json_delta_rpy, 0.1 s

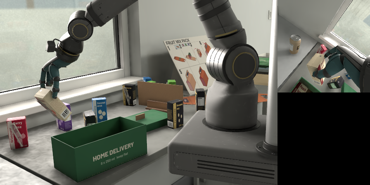R 538 138 210, 7 22 -97, 93 -37 -2, 34, tips 15 6 105, 13 68 105, 5 38 53. Base. Camera -62 855 408, 40 -89 -23, -91 -40 -4

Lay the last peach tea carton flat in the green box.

{"arm": {"position": {"x": -6.1, "y": -2.8, "z": -1.5}, "rotation": {"roll": -0.6, "pitch": 0.6, "yaw": -6.1}, "grip": 0.24}}
